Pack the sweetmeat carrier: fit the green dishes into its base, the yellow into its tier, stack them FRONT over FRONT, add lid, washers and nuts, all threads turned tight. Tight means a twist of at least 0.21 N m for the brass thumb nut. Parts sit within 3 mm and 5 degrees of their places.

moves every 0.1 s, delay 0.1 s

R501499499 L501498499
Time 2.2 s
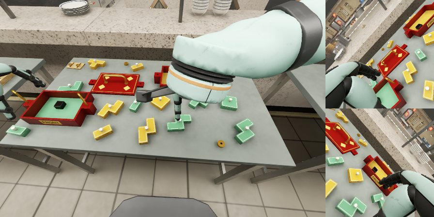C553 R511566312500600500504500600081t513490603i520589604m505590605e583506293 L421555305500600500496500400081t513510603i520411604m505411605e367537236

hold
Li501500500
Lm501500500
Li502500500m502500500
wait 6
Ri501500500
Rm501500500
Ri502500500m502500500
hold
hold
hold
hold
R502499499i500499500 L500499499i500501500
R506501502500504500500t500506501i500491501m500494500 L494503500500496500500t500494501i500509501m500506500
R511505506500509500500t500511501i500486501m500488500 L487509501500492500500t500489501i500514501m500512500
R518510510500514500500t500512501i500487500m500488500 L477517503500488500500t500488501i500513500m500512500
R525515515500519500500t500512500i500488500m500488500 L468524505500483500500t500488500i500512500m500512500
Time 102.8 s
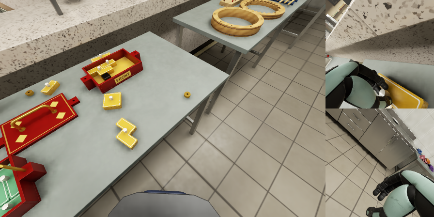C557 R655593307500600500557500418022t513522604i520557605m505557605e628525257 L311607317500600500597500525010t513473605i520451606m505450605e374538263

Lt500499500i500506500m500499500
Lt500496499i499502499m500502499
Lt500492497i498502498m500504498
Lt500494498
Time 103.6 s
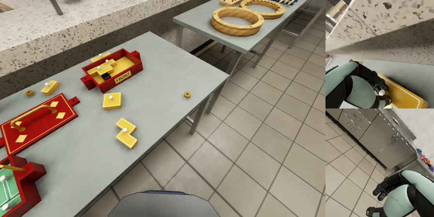C557 R655593307500600500557500418022t513522604i520557605m505557605e628525257 L312607317500600500597500525007t513472605i520453605m505451605e374538263

R491498500500502500500 L503490500500502500500
R480497502500505500500 L508482502500505500500t500494498
R468497504500509500500 L519481507500512500500m500504498
R456497506500512500500 L532482514500521500500
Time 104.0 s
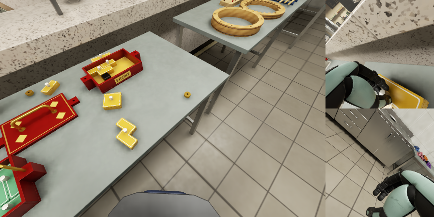C557 R649593308501600500552500415022t513522604i520557605m505557605e627524257 L314602318500600500598500519007t513472605i520453605m506451606e373536261

R447496508500515501500 L542481519500528500500t500494498i499503499
R441496509500516501500 L549479522500532500500t500493498
R439496510500517501500 L553478523500534499500
R439495510500517501500 L554478524500535499500
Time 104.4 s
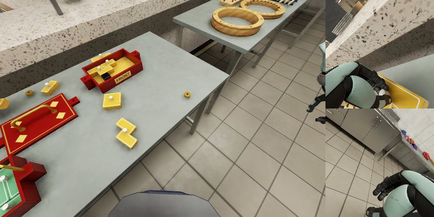C557 R625592312501600501532500405022t513522604i520557605m505557605e624524264 L333594328499600500597501475007t513472604i520453605m506451605e372528252

R439496509500517501500 L555479524500536499500
R438497509500517501500 L555482524500536499500
R438497509500517501500 L556486525500537499500
R438498509500517501500 L557490526500537499500
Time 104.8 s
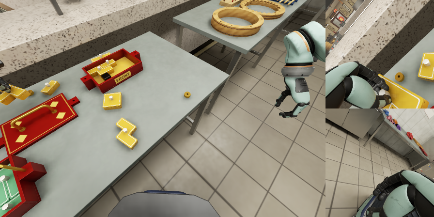C557 R597590316501600501507500400022t513522604i520557605m505557605e619527273 L357587339499600499570500429007t513472604i520453605m506451605e372525248

R438499509500517502500 L557494526501537499500e504502517
R439499509500517502500 L557497526501538499500e506502522
R439499509500517501500 L558497526500538499500
R438499510500517501500 L558498526500538499500
